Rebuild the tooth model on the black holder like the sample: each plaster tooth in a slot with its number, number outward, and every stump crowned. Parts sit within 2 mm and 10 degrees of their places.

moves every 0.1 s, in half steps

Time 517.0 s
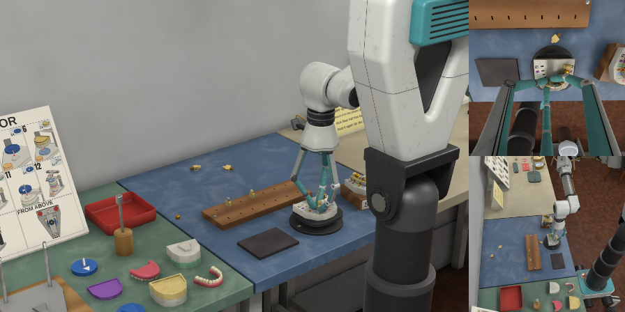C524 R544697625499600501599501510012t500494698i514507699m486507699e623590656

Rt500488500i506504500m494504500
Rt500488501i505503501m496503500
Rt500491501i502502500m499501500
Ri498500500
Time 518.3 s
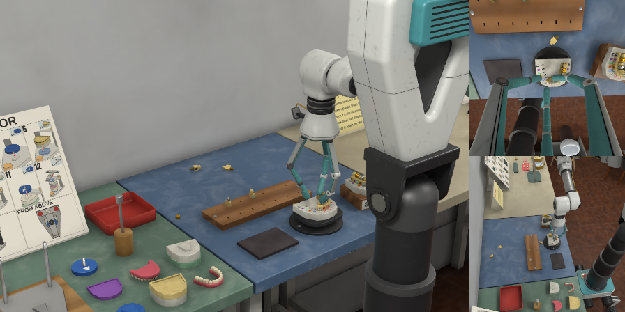C524 R543690626499600501600501506026t500481699i517510699m483510699e624587657

R475480536502560501500
R465490551500582503500
R456498562500596503500
R451502569502602504500e483510500
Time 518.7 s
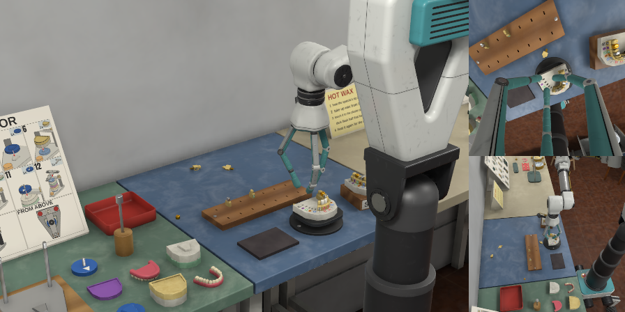C524 R538688635499600502592502461026t500481699i517510699m483510699e623588657

R449506572502604504500
R447506575501606506500
R448508576501606506500
R447508578501606506500
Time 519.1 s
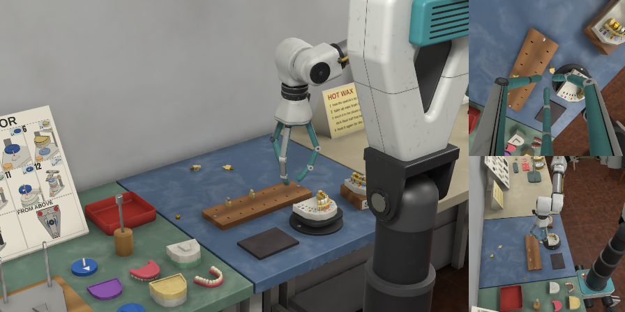C524 R529690648497600503554504416026t500481699i517510699m483510699e619590657

R447510578501606506500
R444510578500608507500
R445512577500606507500e462522494
R447512578500606507500e458522493
